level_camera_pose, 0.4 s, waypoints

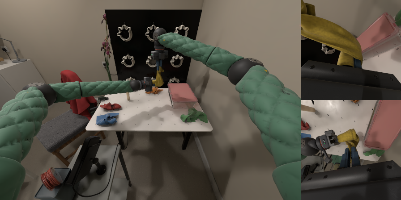R 64 294 783, 2 100 -5, 91 0 42, 7. L 70 418 793, 90 9 42, 8 92 -38, 4. Base. Head 2 36. Camera 636, 0 60 80, 100 0 0
R516574446502600495591500542007 L517604448590509542508592462004 B500500500 E500500

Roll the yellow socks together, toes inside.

R516573446502600495591500542007 L518604448590509542507594465000
